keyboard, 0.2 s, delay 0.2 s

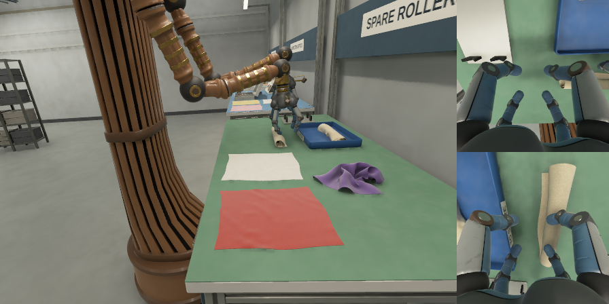R 265 310 1133, 10 100 -1, -65 7 76, 85, tips 0 -53 178, 52 -1 179, -1 51 179, -53 0 179. L 305 248 1362, 0 100 0, 65 0 -76, 70, tips 0 45 179, 44 0 179, 0 -45 179, -44 0 179. Base. Camera 1186, -2 34 94, 100 7 0

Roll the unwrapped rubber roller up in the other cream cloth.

R> d2 z3
